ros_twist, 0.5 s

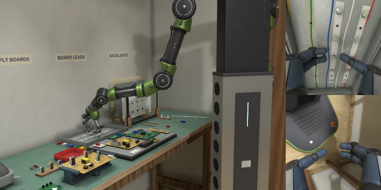R 127 -146 555, 13 66 -74, 39 65 65, 28, tips 0 -23 129, 12 22 131, -12 22 131. L 260 711 809, 5 5 -100, 68 73 7, 28, tips 0 23 130, 12 -22 131, -12 -22 131. Base. Camera -1396 683 1267, 98 -16 -15, -16 -99 -2

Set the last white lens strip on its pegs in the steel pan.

right_twist: {linear: {x: 0.000, y: 0.000, z: 0.000}, angular: {x: 0.00, y: 0.00, z: 0.00}}
right_gripper: {position: 0.028}
right_thumb: {thumb_x: 0.000, thumb_y: 0.000, thumb_z: 0.000}
right_index: {index_x: 0.000, index_y: 0.000, index_z: 0.000}
right_middle: {middle_x: 0.000, middle_y: 0.000, middle_z: 0.000}
left_twist: {linear: {x: 0.041, y: -0.226, z: 0.047}, angular: {x: -0.16, y: 0.13, z: -0.35}}
left_gripper: {position: 0.028}
left_thumb: {thumb_x: 0.000, thumb_y: 0.000, thumb_z: 0.000}
left_index: {index_x: 0.000, index_y: 0.000, index_z: 0.000}
left_middle: {middle_x: 0.000, middle_y: 0.000, middle_z: 0.000}
cmd_vel: {linear: {x: 0.000, y: 0.000}, angular: {z: 0.000}}
